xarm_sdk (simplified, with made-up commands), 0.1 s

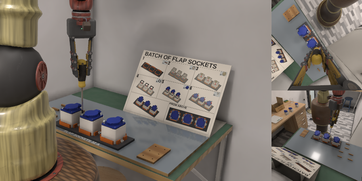R 507 277 257, 0 0 -100, -85 52 0, 31. Camera -309 -507 559, 79 53 -31, 57 -82 5
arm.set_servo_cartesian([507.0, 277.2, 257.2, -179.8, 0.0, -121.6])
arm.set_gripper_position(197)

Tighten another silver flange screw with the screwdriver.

arm.set_servo_cartesian([505.5, 277.2, 257.3, -179.9, -0.1, -93.1])
arm.set_gripper_position(139)
